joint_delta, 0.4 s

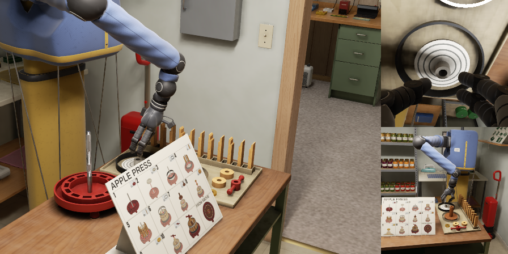R joints 95 21 -127 108 -69 9 -119, 574 -137 87, -28 -20 -94, 39 -92 8, 41, tips 0 -32 176, 15 31 178, -15 31 178. Torso joints 845. Camera 1909 -1496 948, -58 72 -37, 77 64 5

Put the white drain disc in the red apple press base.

R486492496488502498494499t500500499i500500500m500500500
